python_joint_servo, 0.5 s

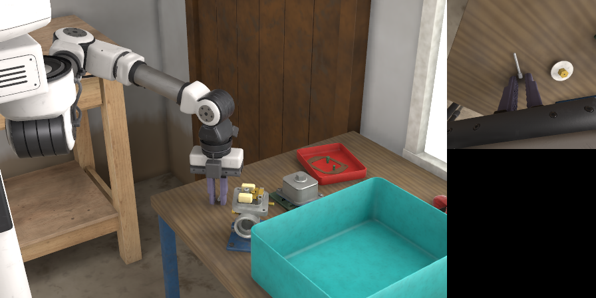R joints -68 94 103 129 95 77 -110, 603 27 12, -1 -1 -100, 74 -67 0, 14. Torso joints 623. Base. Camera 25 -997 758, 44 76 -47, 86 -52 -3
arm.servo_j([-1.184, 1.634, 1.806, 2.258, 1.664, 1.348, -1.917])
arm.gripper.move(0.014)
torso.move(0.623)
base.move(0.000, 0.000, 0.000)

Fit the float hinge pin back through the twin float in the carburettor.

arm.servo_j([-1.184, 1.632, 1.808, 2.258, 1.667, 1.346, -1.917])
arm.gripper.move(0.004)
